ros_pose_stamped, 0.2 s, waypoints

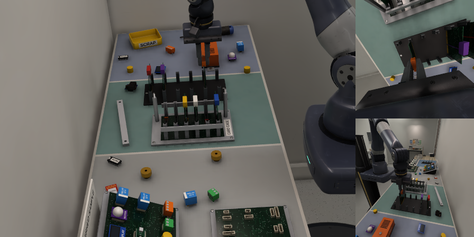R 444 -287 111, 0 0 -100, 100 9 0, 11. Base. Camera 379 1044 865, 10 -80 -59, -100 -7 -7
pose: {position: {x: 0.4441, y: -0.2874, z: 0.1107}, orientation: {x: -0.676, y: -0.737, z: 0.002, w: 0.001}}
gripper: {position: 0.0106}
base: {forward: 0.0000, left: 0.0000, turn_left: 0.000}

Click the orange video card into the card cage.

pose: {position: {x: 0.4456, y: -0.2849, z: 0.1631}, orientation: {x: -0.676, y: -0.737, z: 0.002, w: 0.001}}
gripper: {position: 0.0000}
base: {forward: 0.0000, left: 0.0001, turn_left: 0.000}
